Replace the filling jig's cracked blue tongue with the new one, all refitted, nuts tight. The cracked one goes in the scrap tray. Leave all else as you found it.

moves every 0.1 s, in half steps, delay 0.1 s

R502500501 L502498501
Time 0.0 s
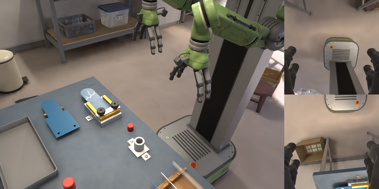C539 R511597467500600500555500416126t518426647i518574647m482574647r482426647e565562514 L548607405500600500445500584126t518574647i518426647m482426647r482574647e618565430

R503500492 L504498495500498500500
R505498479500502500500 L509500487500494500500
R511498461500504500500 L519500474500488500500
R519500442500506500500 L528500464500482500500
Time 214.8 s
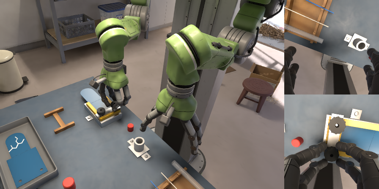C539 R483621394500600500411500546015t518484646i518516646m482516646r482484646e499570468 L525607348500600500412500548126t518574647i518426647m482426647r482574647e575565403

R502500501500386500500
R502500501498428499500
R500500503500472500500
hold
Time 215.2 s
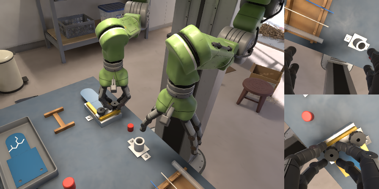C539 R483622394500600500401500484015t518484646i518516646m482516646r482484646e499567468 L525607348500600500412500548126t518574647i518426647m482426647r482574647e575565403

hold
hold
hold
R500500500
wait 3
Rt500505500i500495500m500495500r500505500
R500500500500502500500
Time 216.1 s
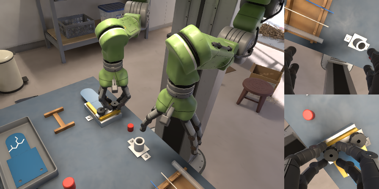C539 R482622394500600500402500482015t518484646i518516646m482516646r482484646e499567468 L525607348500600500412500548126t518574647i518426647m482426647r482574647e575565403

Rt500505500i500495500m500495500r500505500e500520500
R502498501500502500500t500505500i500495500m500495500r500505500
R502498501500502500500t500505500i500495500m500495500r500505500
R500500500500510500500t500505500i500495500m500495500r500506500
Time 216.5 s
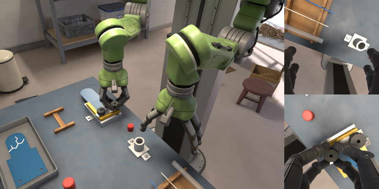C539 R483622394500600500401500483003t518491647i518510647m482510647r482489647e499569468 L525607348500600500412500548126t518574647i518426647m482426647r482574647e575565403

R499500502500550500500t500501500i500498500m500499500r500504500
R499500502500594500500t500505497i500493496m500492496r500509496
R500500500500618500500t500510494i500486492m500485492r500515491
R500500500500622500500t500514492i500482490m500480489r500519489
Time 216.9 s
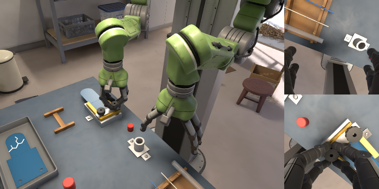C539 R483622394500600500402500518000t518492647i518507647m482508647r482492647e499570468 L525607348500600500412500548126t518574647i518426647m482426647r482574647e575565403

R500498500499622502500r500517491
R500498500499622502500t500512494i500483491m500482491
R500498500500622500500
R500498500500620500500
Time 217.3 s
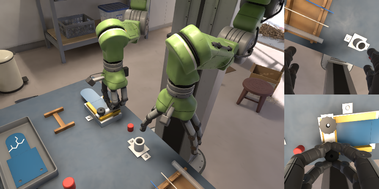C539 R483622394500600500452500588000t519494646i518505645m482506646r482495645e499576467 L525607348500600500412500548126t518574647i518426647m482426647r482574647e575565403

R500498500500622500500
R500498500500622500500
R500498500500622500500
R500498500500622500500e500506497
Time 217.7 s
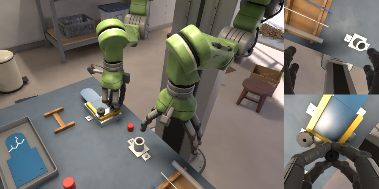C539 R483622394500600500538500593000t519494646i518505645m482506646r482495645e499580466 L525607348500600500412500548126t518574647i518426647m482426647r482574647e575565403

R500498500500622500500
R499498502500622500500e500502500
R500498500500622500500e500500500
R500498500498622499500e500498500
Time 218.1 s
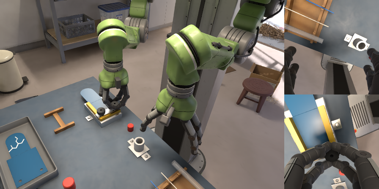C539 R483622394500600500598500518000t519494646i518505645m482506646r482495645e499582466 L525607348500600500412500548126t518574647i518426647m482426647r482574647e575565403

R499498502498622499500e500498500
R499498502500622500500
R500498500500622500500e500502497
R500498500500622500500e500498500
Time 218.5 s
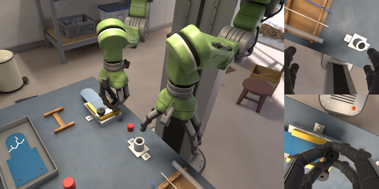C539 R483622394500600500583500444000t519494646i518505645m482506646r482495645e499582466 L525607348500600500412500548126t518574647i518426647m482426647r482574647e575565403

R499498502500622500500e500496500
R499498502500622500500e500500500
R500498500498622499500e500500500
R500498500498622499500e500502500
